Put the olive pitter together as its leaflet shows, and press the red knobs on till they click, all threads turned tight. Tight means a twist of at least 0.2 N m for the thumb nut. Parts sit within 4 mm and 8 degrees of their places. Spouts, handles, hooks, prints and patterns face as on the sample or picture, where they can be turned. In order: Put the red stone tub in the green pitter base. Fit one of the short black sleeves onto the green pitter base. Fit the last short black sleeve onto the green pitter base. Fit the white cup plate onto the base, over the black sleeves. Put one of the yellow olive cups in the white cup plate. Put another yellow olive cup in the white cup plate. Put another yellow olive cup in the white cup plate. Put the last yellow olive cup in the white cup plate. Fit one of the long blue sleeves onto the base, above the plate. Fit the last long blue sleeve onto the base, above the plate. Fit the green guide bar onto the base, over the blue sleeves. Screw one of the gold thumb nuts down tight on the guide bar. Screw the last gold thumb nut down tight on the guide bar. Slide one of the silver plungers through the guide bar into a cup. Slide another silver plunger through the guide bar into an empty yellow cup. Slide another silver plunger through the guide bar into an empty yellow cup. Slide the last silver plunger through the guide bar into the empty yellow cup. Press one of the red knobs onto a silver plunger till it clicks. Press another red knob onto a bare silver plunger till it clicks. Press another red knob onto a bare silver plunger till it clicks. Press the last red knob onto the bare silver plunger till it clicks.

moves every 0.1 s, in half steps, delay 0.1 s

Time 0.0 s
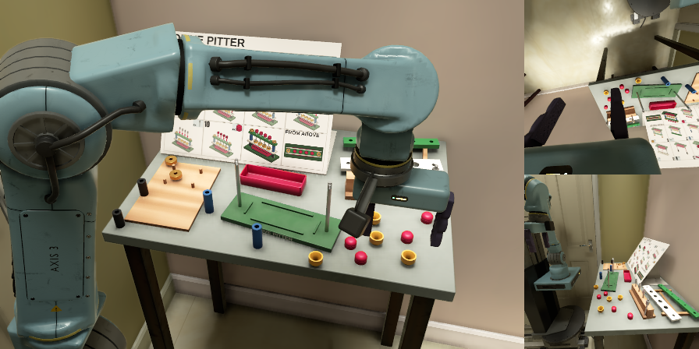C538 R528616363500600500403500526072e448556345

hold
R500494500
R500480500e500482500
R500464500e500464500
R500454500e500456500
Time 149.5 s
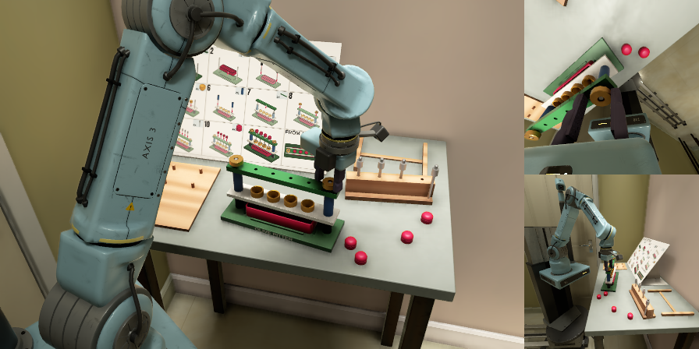C538 R527652430501600500565499424036e468554398

R504500502500476500500
R508498503500446500500
R511498506500418500500
R508500512500400500500
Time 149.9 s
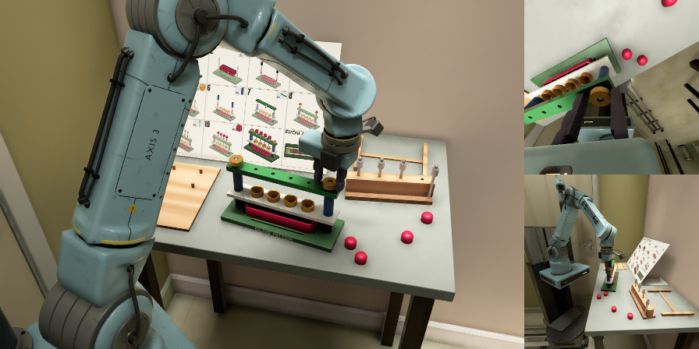C538 R528652430501600500584499445036e470554397

R504500516500390500500
R502500517500388500500e528502480
R497500517500388500500e525502480
R495500515500392500500e519502482
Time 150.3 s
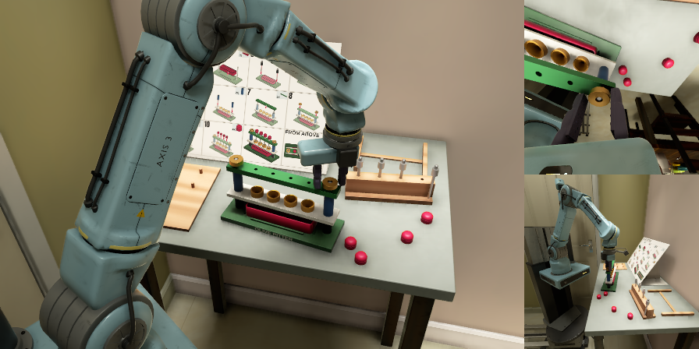C538 R529652434501600500597500525036e475554393

R490500515500390500500
R488500511500390500500
R486500508500390500500
R484500507500390500500
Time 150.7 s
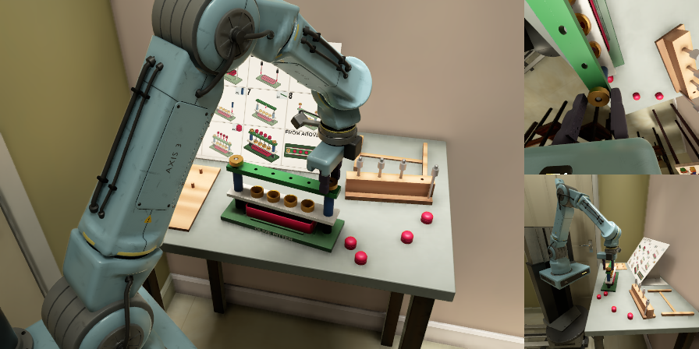C538 R527652437500600500535500593036e479554388

R484500501500392500500
R485500498500392500500
R483500494500388500500
R485500492500390500500e515498472
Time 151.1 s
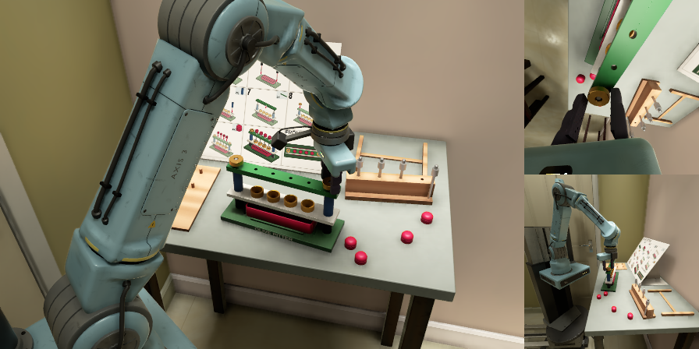C538 R523652437500600500464500593036e481554385

R488500490500390500500e518498470
R491500487500392500500
R493500484500390500500
R495500483500390500500
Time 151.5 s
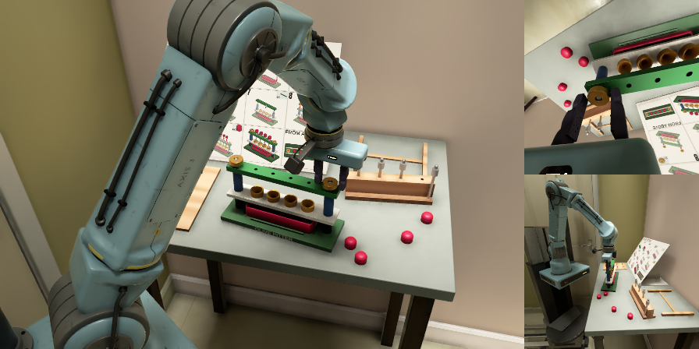C538 R521652435500600500406500535036e485553379

R501500483500390500500
R503500486500394500500
R506502486500396500500
R509502486500396500500
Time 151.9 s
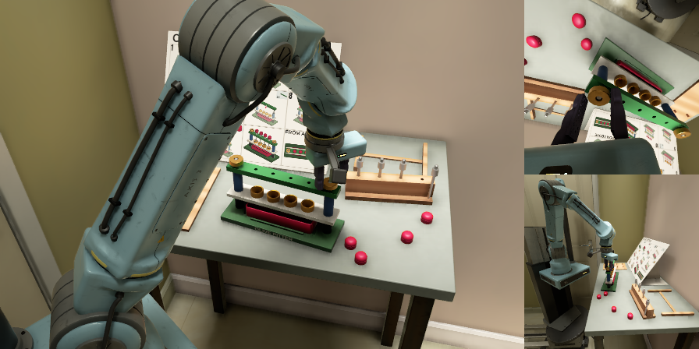C538 R521652431500600500411500455036e488554373

R512500489500396500500e531514469
R513500491500394500500
R514500495500402500500
R513500502500416500500
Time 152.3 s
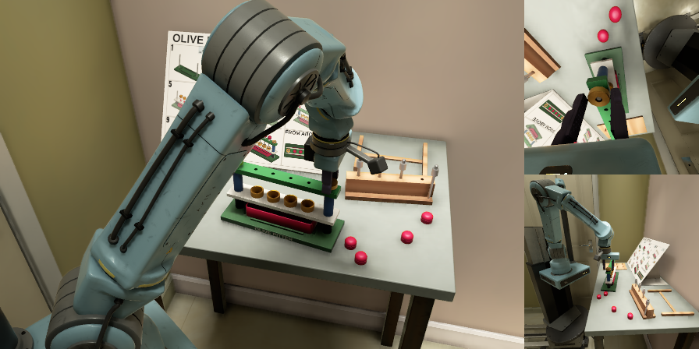C538 R524652429501600500478500402036e496557365

R510500505499442501464
R504500502500474500500
R500500500500494500500
hold
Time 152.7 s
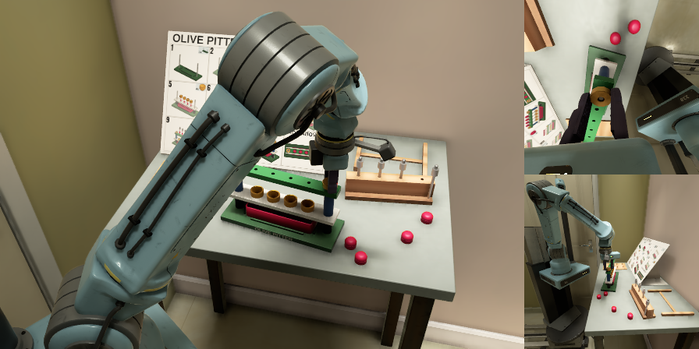C538 R525652429501600500505500400028e498559364

hold
hold
R497500500500518500500
R493502501500546500500
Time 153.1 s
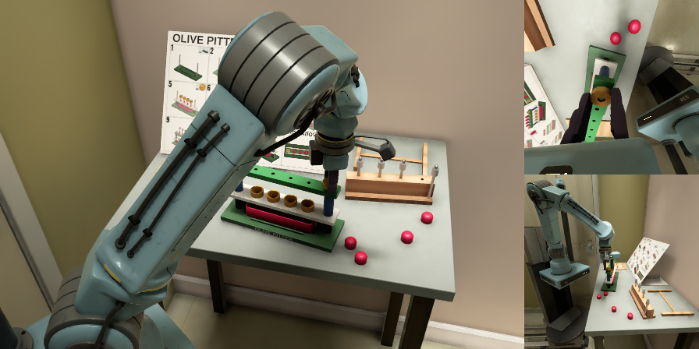C538 R525652429500600500503500400027e498559364

R490502501500574500500
R487502504500592500500
R487502507500600500500
R490502510500604500500
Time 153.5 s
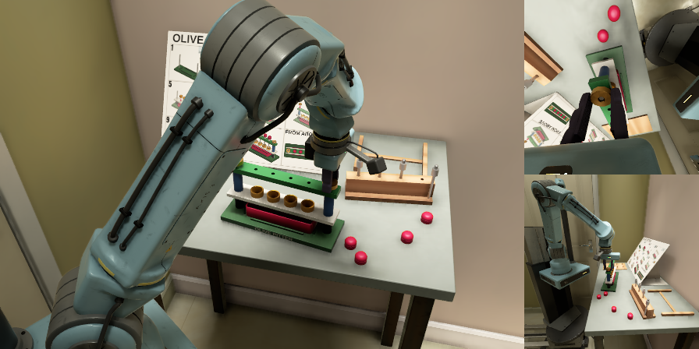C538 R523653430500600500439500421027e492556369

R491502511500606500500
R492502512500606500500e481494523
R497502514500606500500e484496523
R498502515500608500500e482496528
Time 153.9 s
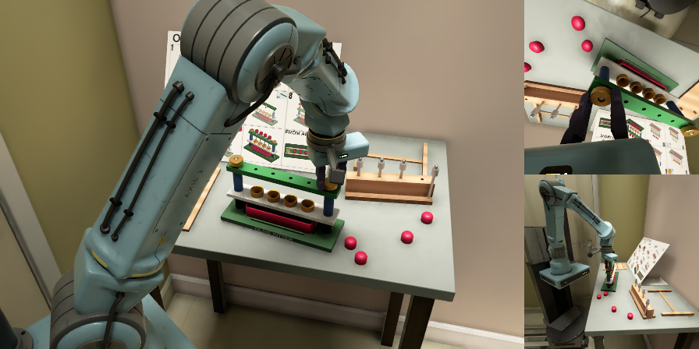C538 R522653432500600500402500480027e489554373

R501502516500610500500e481498529
R505502514500610500500e483500529
R507502513500608500500e485500528
R508502512500610500500e486500526
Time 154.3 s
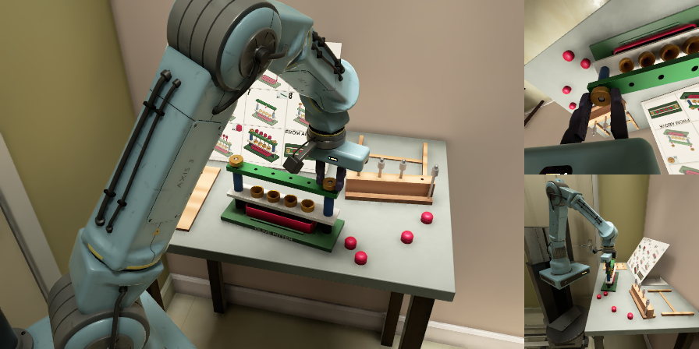C538 R522653435500600500419500559027e485554379

R511502509500612500500
R512502508500610500500
R514502503499610499500
R514502501499610499500
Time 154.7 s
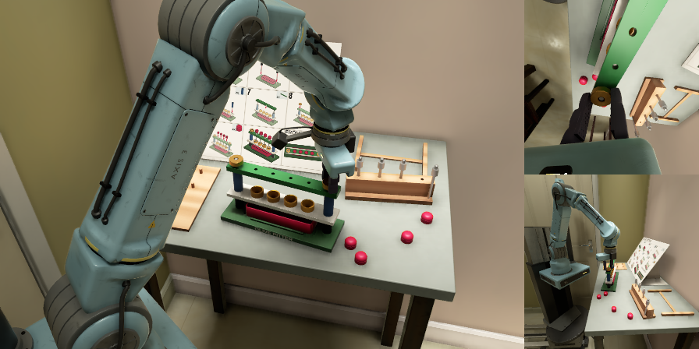C538 R525653436500600500491500600027e481554385

R514502498500608500500
R513502496500612500500
R512502492500610500500
R507502490500608500500
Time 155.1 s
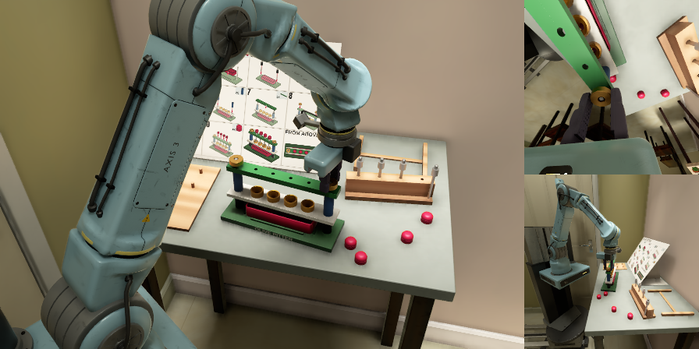C538 R527653435500600500568500573027e478554390

R506502489500612500500
R505502487500610500500
R502502487500610500500e483500514
R498502486500610500500e483500514
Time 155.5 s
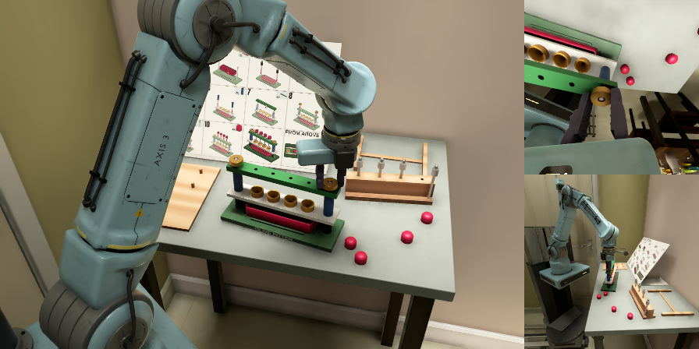C538 R528653432501600500599499488027e473554394

R495502488499606501500e480500516
R493502490499590501500
R495502494500568500500
R496502496500536500500
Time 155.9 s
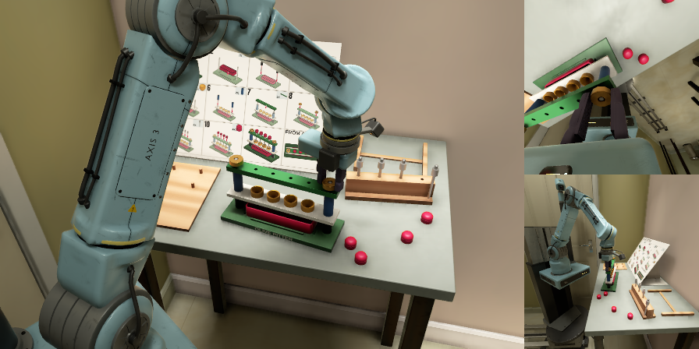C538 R527653430501600499569499428027e469554398

R499502499
hold
R500502500500500500500
hold
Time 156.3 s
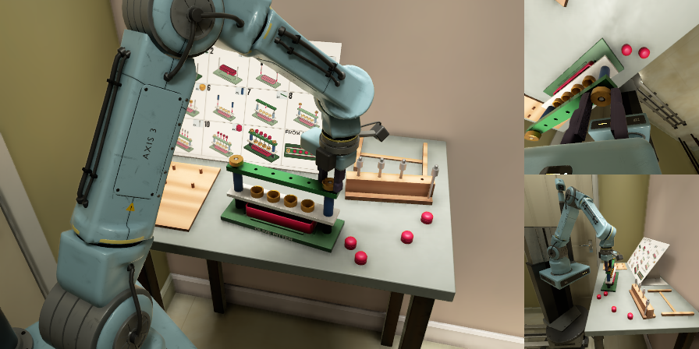C538 R527653430501600500565499424027e468554398

hold
R500502500499498501510
R500502500499498501508
hold
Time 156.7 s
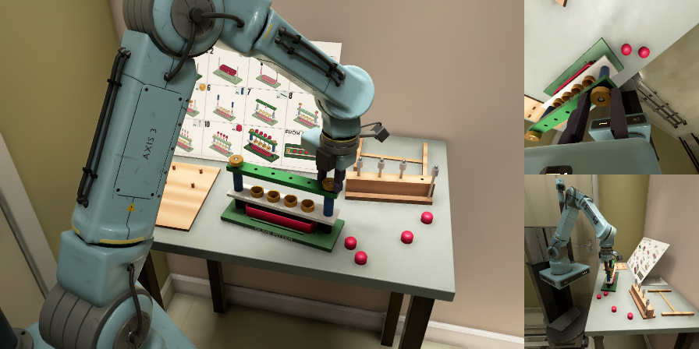C538 R527653430500600499565499424035e468554398

hold
R501500501500490500500
R506498503500462500500
R510498505500434500500
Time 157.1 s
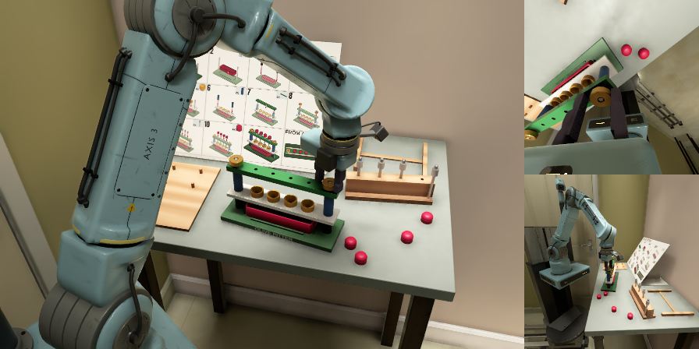C538 R528653430500600499571499429035e469554398

R510498507500410500500
R507500513500396500500
R502500517500388500500
R499500517500388500500
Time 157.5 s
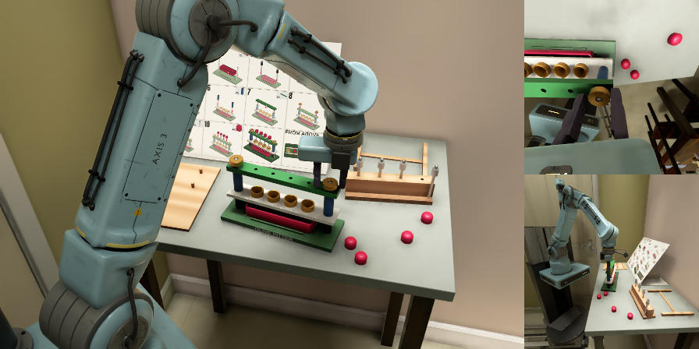C538 R529653432501600499600499492035e473554395

R495500515501390501500
R492500515501388501500e523500478
R490500512500386500500e522500477
R488500508500394500500
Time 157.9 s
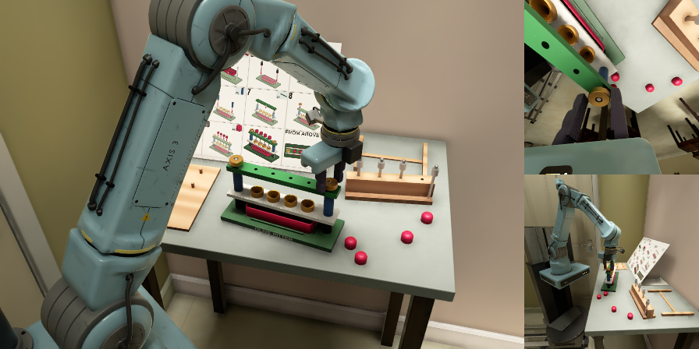C538 R528653436500600500571500571035e478554391

R487500504500410500500
R489500500500430500465
R493500498500464500500
hold
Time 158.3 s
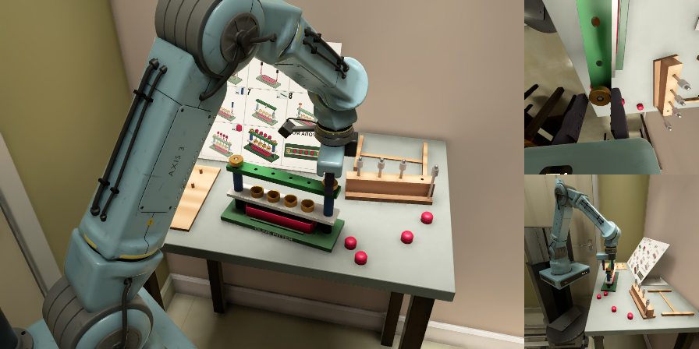C538 R526653436500600500517500598032e480554387

hold
hold
hold
R501500501500510500500
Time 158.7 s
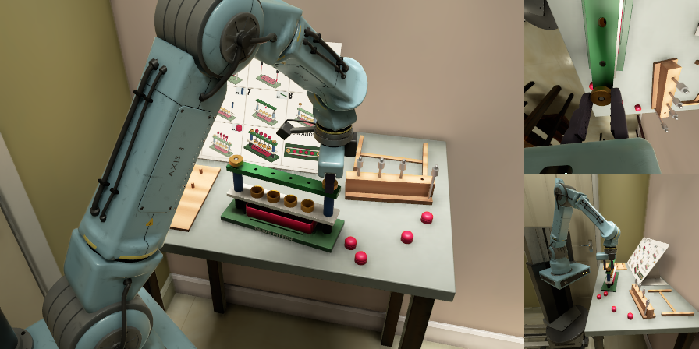C538 R525653436500600500516500599027e480554387

R506502500500538500500
R509504497500568500500
R510504496500592500500
R510504493500608500500
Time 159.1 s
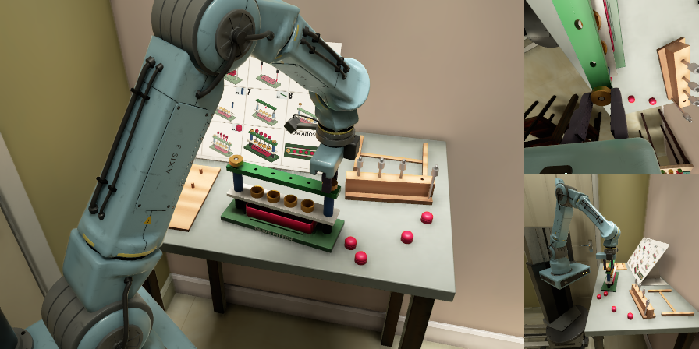C538 R527653436500600500558500582027e478554389

R510504490500614500500
R499500501500478500500
hold
R496500504500454500500
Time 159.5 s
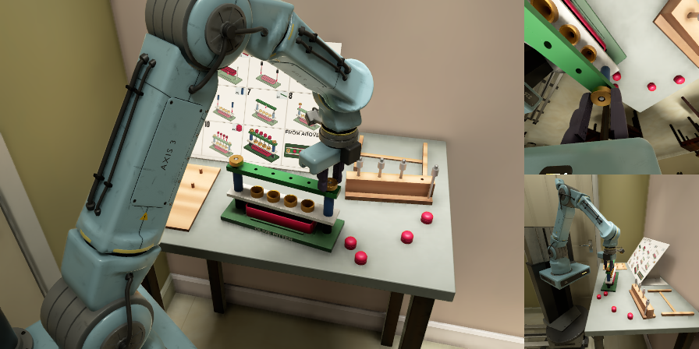C538 R527653435500600500573500568027e477554391

hold
hold
R503502500500516500500
R504504499500532500500
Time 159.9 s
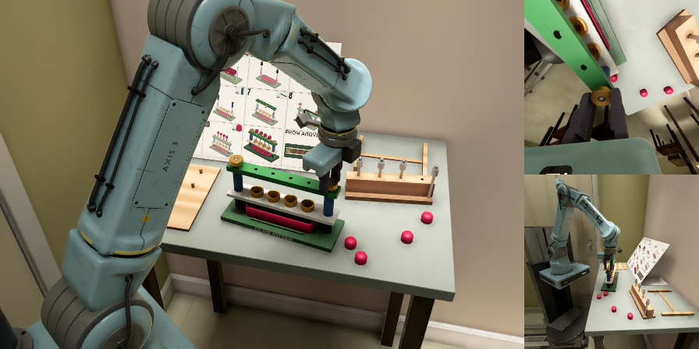C538 R527653435500600500568500573027e477554390

R504504499500540500500
R504504499500540500500
R504504499500534500500
R503504500500526500500
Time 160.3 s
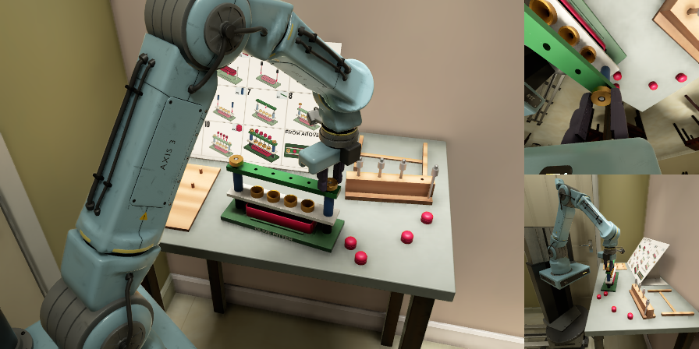C538 R528653435500600499583500556027e477554391

R500500500500498500500
hold
R501500501500494500500
hold
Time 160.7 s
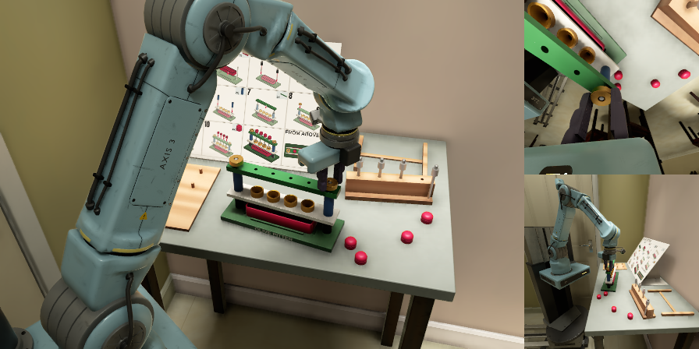C538 R528653435500600499584500555027e476554392

hold
R501500501500496500510
R501500501500498500509
hold
R500500500500498500500
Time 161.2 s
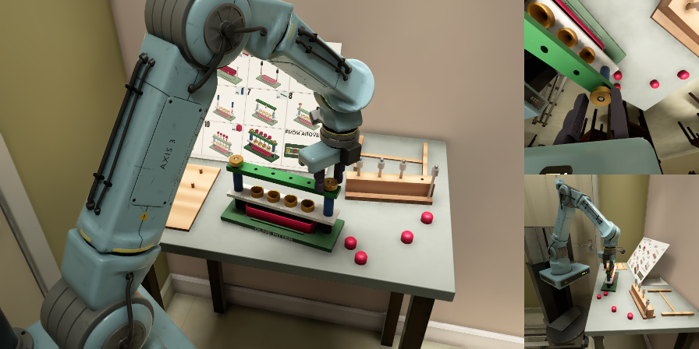C538 R528653435500600499584500555036e476554392

hold
hold
R501498501
R501484501
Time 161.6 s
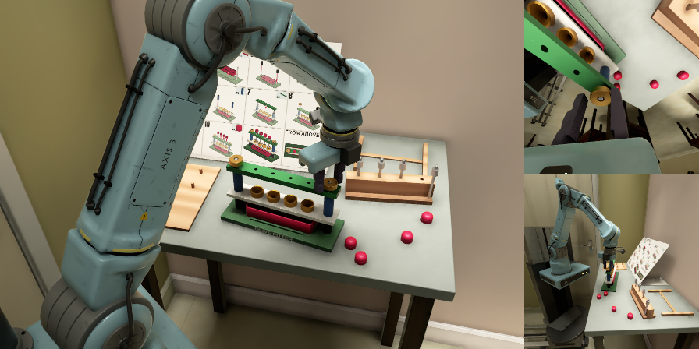C538 R528653435500600499583500556036e476554392

R501470501
R508464503500492500500
R517468506499480499500
R531480512499466499500
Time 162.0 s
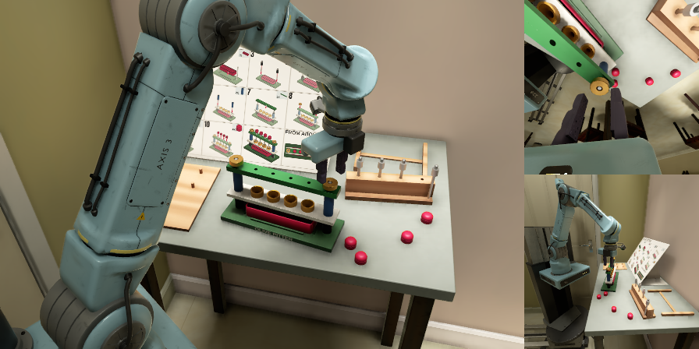C538 R530646435501600499580500559036e475553390

R540492517497452497500
R547500519497446497500
R547500519499446496500
R549502520499444496500
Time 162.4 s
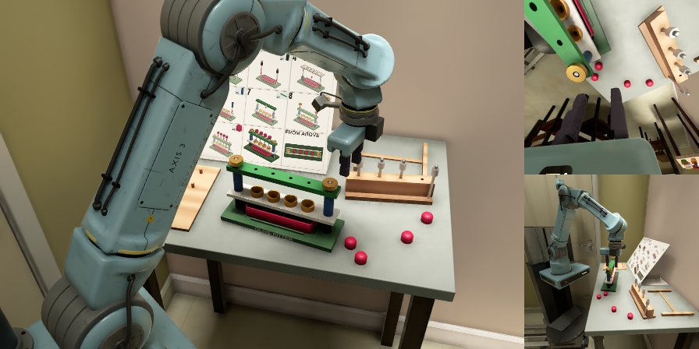C538 R539644439503600498553500585036e481556391

R547504522499446496497
R547508522499444496500
R547512519502444496496
R549514520502446496500
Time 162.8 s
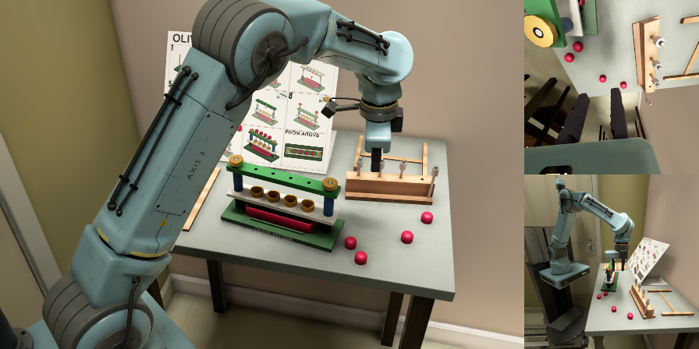C538 R551646444507600500508500600032e491563393

R547516522502446496500
R546518523502446496500
R546518520502446496496
R547518519503444494500
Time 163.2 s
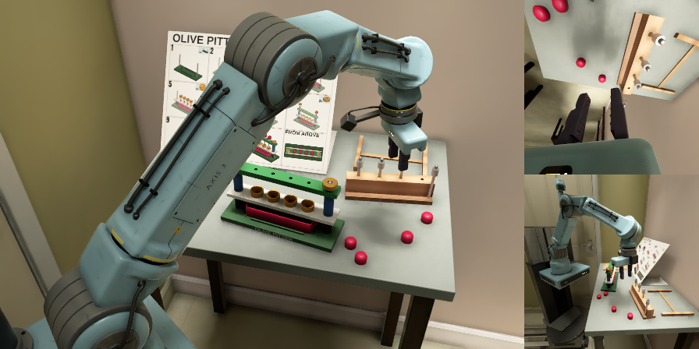C538 R560650448508600503472500596030e498569394

R547518522503444494500
R546516523503446497500
R546518523503444497497
R546518520504446496500
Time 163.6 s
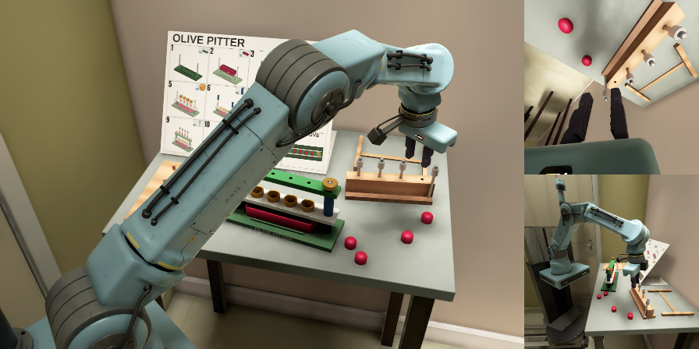C538 R570653453508599508435499576026e507579395

R546516520504446496500
R540514517503454497500
R531512515504462499500
R521508511503472500500
